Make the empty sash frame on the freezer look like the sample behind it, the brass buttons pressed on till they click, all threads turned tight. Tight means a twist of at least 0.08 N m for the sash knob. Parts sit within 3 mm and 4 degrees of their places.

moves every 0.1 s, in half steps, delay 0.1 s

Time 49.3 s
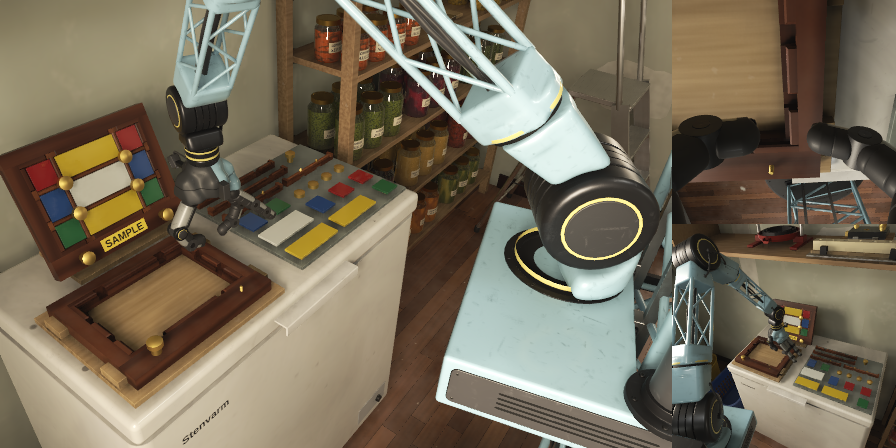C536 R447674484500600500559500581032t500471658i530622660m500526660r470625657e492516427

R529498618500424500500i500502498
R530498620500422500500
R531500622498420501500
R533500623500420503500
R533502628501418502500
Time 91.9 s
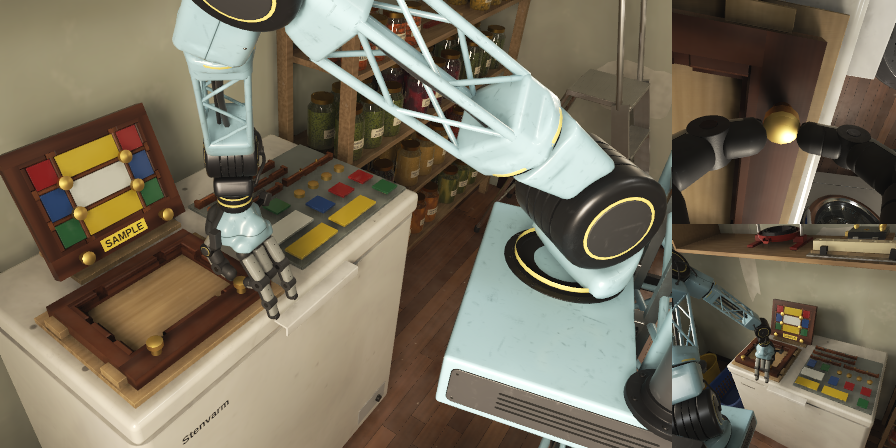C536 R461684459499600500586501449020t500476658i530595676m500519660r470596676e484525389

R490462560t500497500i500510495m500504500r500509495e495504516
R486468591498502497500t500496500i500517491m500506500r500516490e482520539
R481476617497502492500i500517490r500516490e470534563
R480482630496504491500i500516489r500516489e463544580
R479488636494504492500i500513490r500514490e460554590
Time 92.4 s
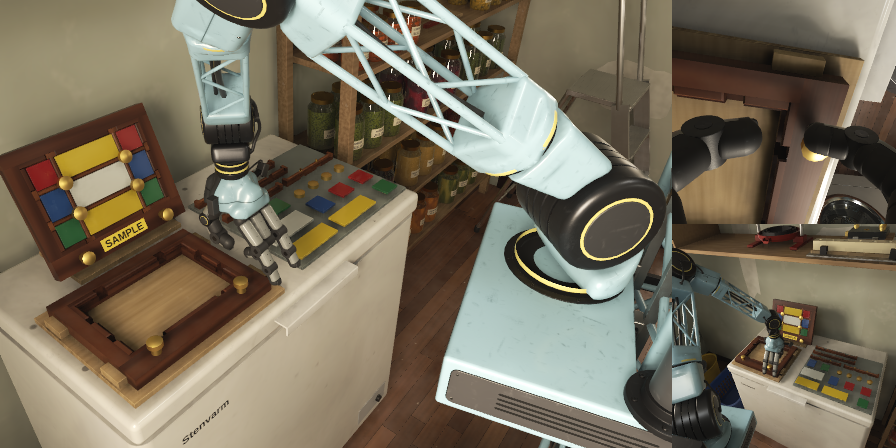C536 R458675482504600498585495447030t500472658i530614666m500525660r470614665e479530400

R478494634495504494500i500510492
R478498634495504494500i500506495r500506495
R478500634497506492500
R479502636494506492500
R479504636495506494500t500501500
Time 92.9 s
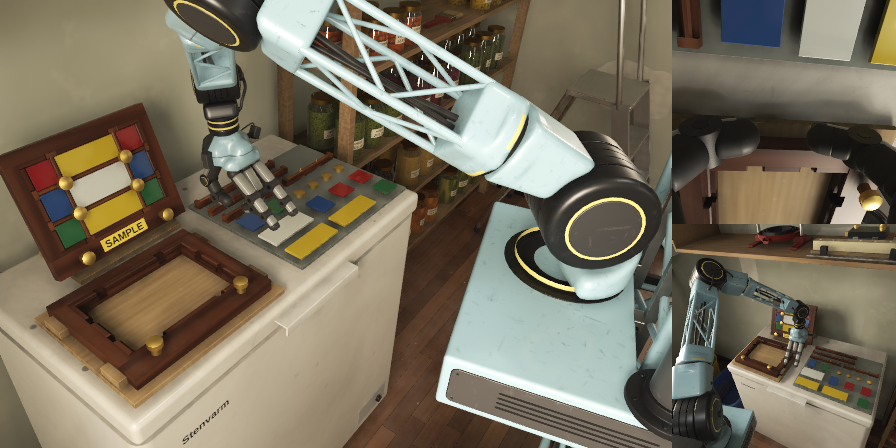C536 R453674512511599493582487445031t500471658i530624657m500526660r470624657e471546426

R479508636495504494500
R480510633495504494500e502586616
R481516624495504494500
R482520616496504495500
R484524605498504497500
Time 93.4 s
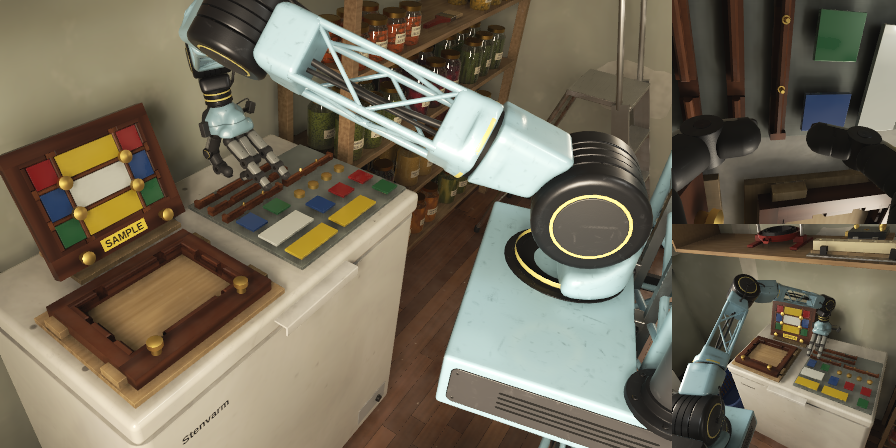C536 R448677545518597487579478442031t500472658i530624657m500526660r470625657e473568456

R483530598499504498500
R485538584
R490544557498500501500
R493538530500500503500
R494522509
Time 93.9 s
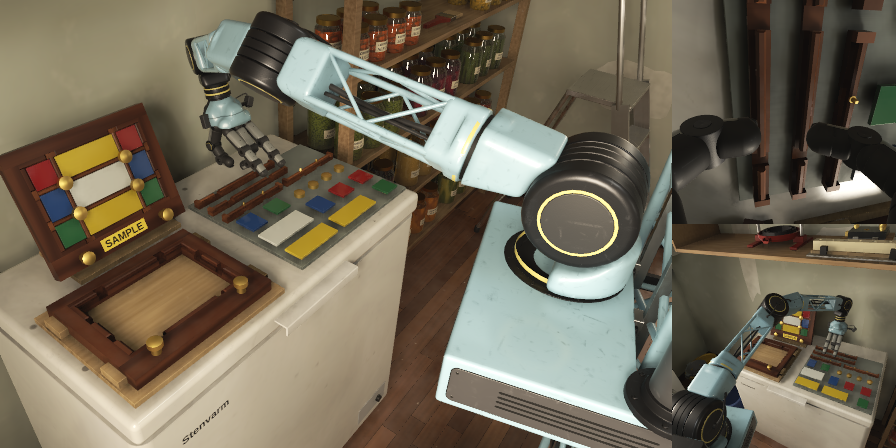C536 R445685565521597484577474442031t500472658i530624657m500526660r470625657e481587477

hold
hold
hold
R498506497t500501500m500499500
R495514494t500504500m500495500
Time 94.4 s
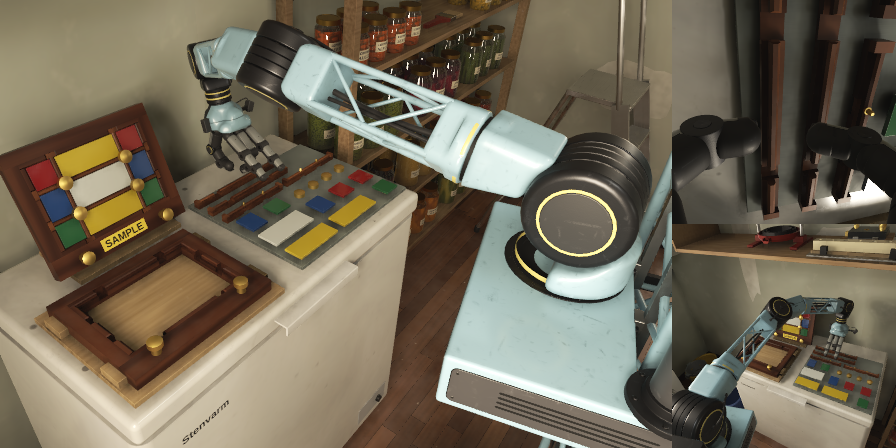C536 R445687566520597485577475441031t500472658i530624657m500526660r470625657e481587477

R495520494t500505500
R498522497m500495500
R500520500501498502500t500503500m500495500
R500520500t500503500m500495500
R499518498t500503500
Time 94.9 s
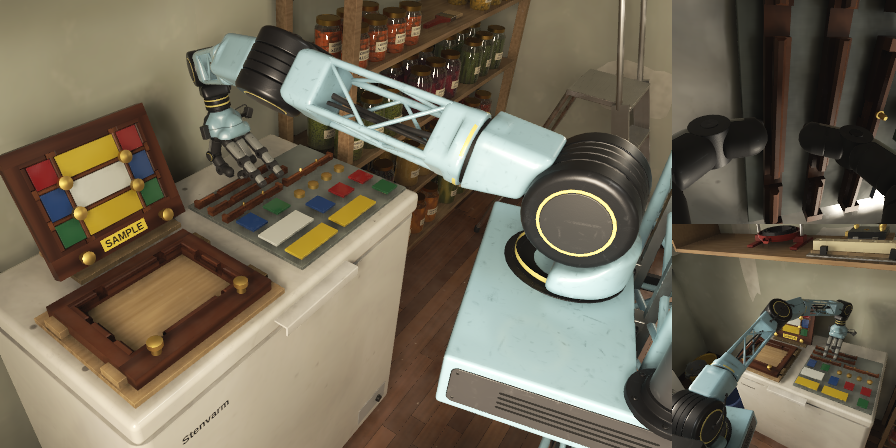C536 R444692565519597486578476442019t500477658i530624657m500519660r470625657e480589477

R499518498t500504500
R500510500t500500499m500498499
Rt500504497i500498502m500492496r500496503
Rt500502500i500500499m500499500r500500499
Rt500503498i500499501m500496498r500499501
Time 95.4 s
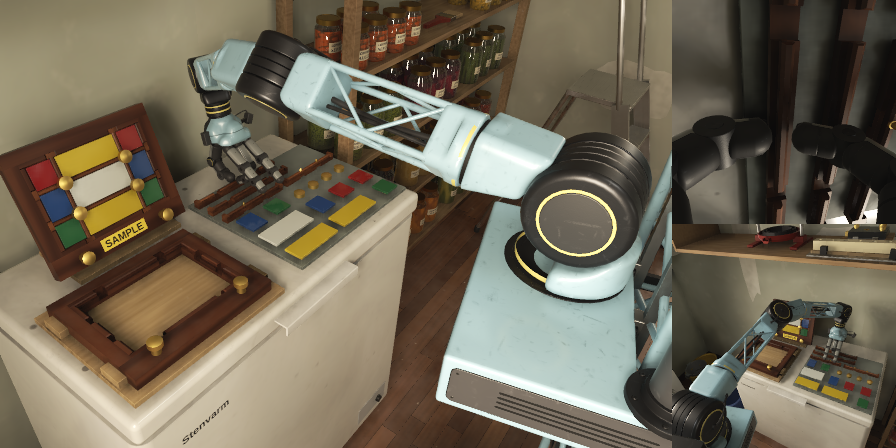C536 R444695565519597486578476442009t500481657i530624658m500513658r470622659e480591477

Rt500501501i500502498m500504502r500503498
Rt500502500i500503497m500498501
Rt500504501m500497502
Rt500505501
R500500500501500502500t500505500m500495500
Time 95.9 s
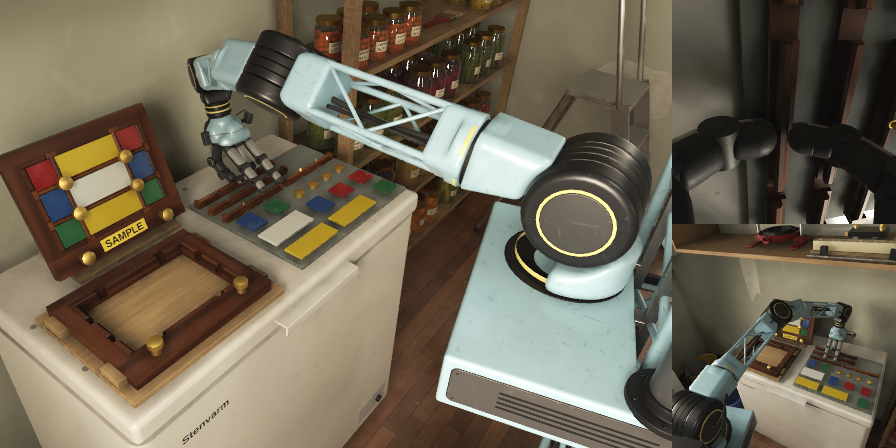C536 R444695565519597486578476442003t500485658i530621660m500511660r470625657e480591477

Rt500505500m500499500
Rt500500499m500497498
Rt500502498i500501499m500494496r500497502
R502500499501500502500t500501498i500499501r500495504
R502498499t500503498i500498502m500493497r500494505
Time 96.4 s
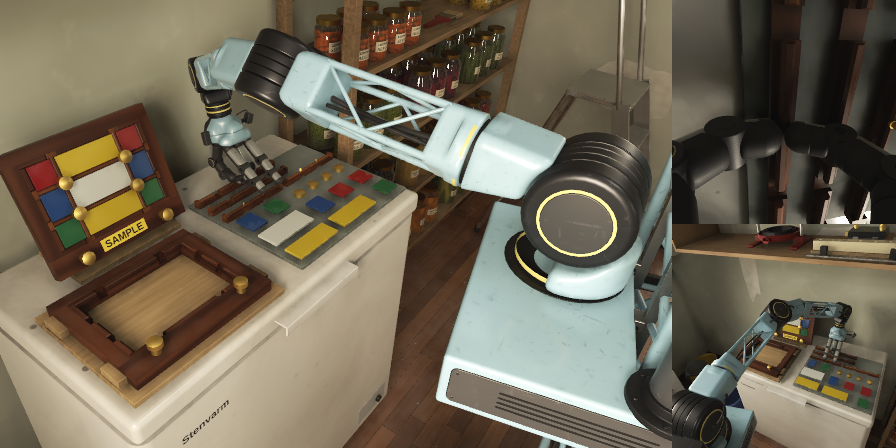C536 R444695565518597487578478442001t500486658i530620661m500510660r470622659e480590476

R500494500i500497503r500492506
R500492500501500502500t500505497i500495503m500492496r500492506
R501488502i500495504r500492506
R502484499t500506497i500496503m500491495r500492505
R500478500i500498501m500490494r500492505e497492492
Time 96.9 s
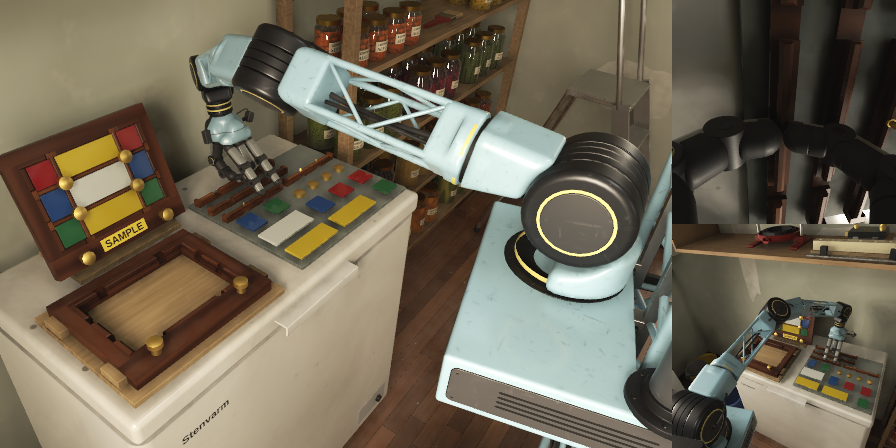C536 R444693565517598487578479441001t500486658i530612668m500510660r470612667e479587475

R500480500t500506496i500498502r500492505
R500486500i500497502r500492505
Ri500496503r500492505
Ri500498501r500494503
R499500498
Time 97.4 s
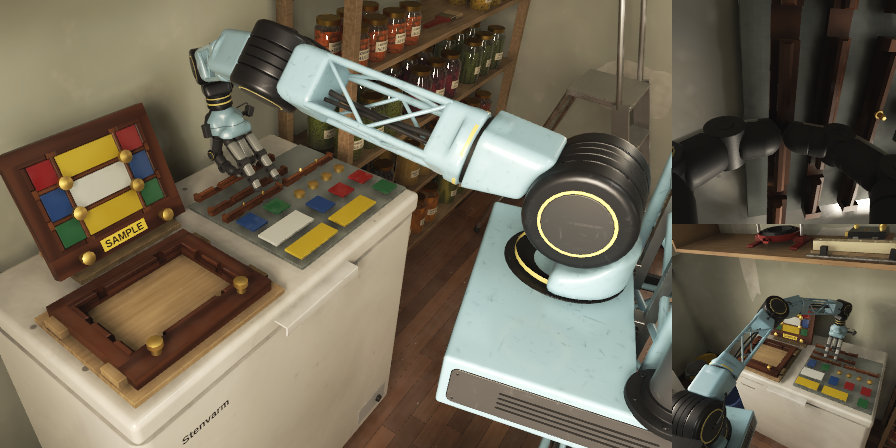C536 R444690565517598487578479441001t500486658i530606671m500510660r470599675e479586474

hold
Ri500503498r500497501
R502490496
R503474488
R507460462501488502500
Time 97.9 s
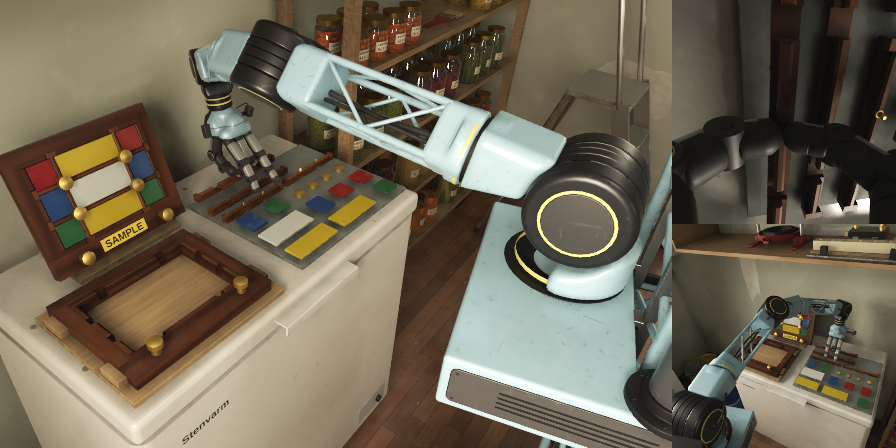C536 R444689564517598487578479441001t500486658i530604673m500510660r470595676e478584473

R513456430501470502500
R515458406503448500500
R513466398502430499500
R511476399502418499500e477414382
R508482401502412499500e486418388
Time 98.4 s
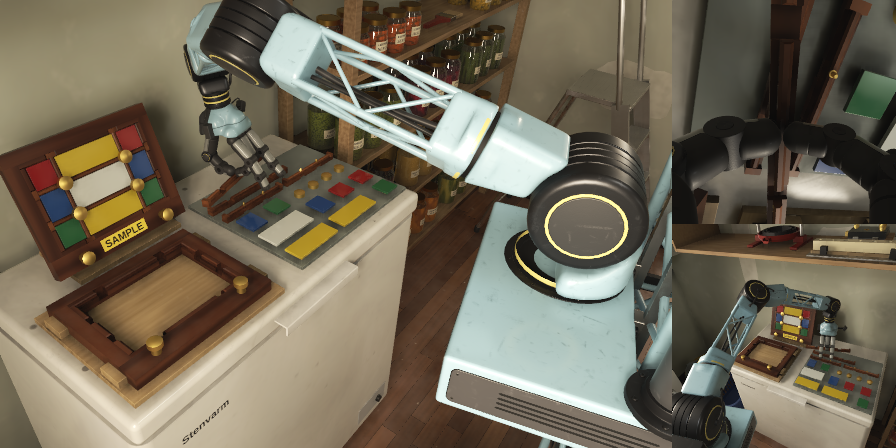C536 R447679543519598497597481482001t500486658i530605672m500510660r470595676e471561448

R503486400502412499500e497418397
R500488400500412500500e510416407
R498490401500412500500
R495490404501412502500
R489492403501414502500
